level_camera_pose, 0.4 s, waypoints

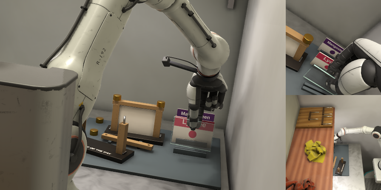R 211 453 1374, 1 100 4, 22 -4 97, 0, tips 21 55 177, 34 76 178, 9 76 178, -14 57 88, -30 57 79. Base. Camera 563, 3 27 96, 99 -12 0
R553613593501600504522496597000t500500500i500500500m500500500r500500500l500500500 B500500500

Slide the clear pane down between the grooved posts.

R542602591500600505526496597000t500507498i499497499m500496498r500502495l499502495
